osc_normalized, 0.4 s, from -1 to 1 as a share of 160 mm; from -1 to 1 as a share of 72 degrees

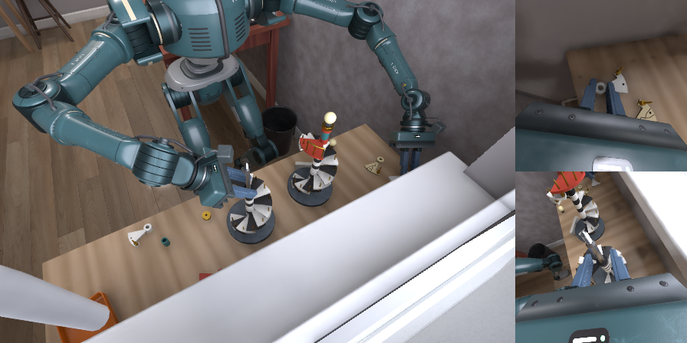R 567 -172 190, 17 69 -70, 97 -24 0, 32. L 692 313 23, 60 -37 -71, -52 -85 1, 18. Base. Camera 833 -307 677, -49 29 -82, 53 85 -1

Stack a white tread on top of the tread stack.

[-0.026, -0.102, 0.103, 0.000, 0.000, 0.000, 0.42, -0.007, -0.008, 0.154, 0.003, -0.001, -0.003, 1.00, 0.000, 0.000, 0.000]
